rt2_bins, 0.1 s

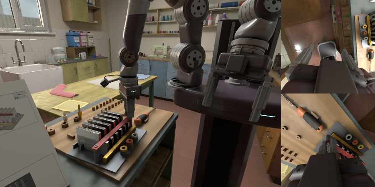R 201 -363 87, 0 0 -100, 63 77 0, 14. L 288 -39 214, 27 -11 -96, -40 -92 0, 94. Base. Camera 678 -71 365, -84 -43 -33, -46 89 1

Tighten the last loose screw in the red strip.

0 127 128 128 128 128 170 218 128 128 128 128 128 128 0 128 128 128
